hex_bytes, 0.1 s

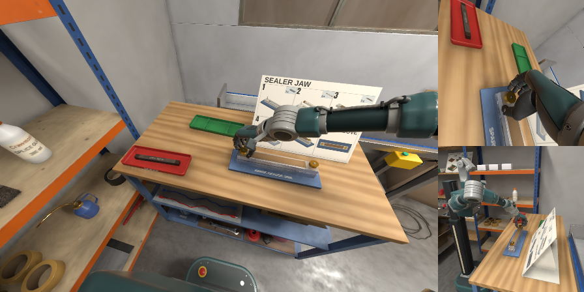R 93 435 361, 0 100 0, -60 0 80, 39, tips 15 20 124, 22 74 126, 4 74 125, -13 74 121, -27 76 109. Base. Camera 519, 0 75 66, 100 0 0

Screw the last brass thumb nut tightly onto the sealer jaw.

8008008007FF7F56CD979800800800800800800800800800800800800800800800800800800
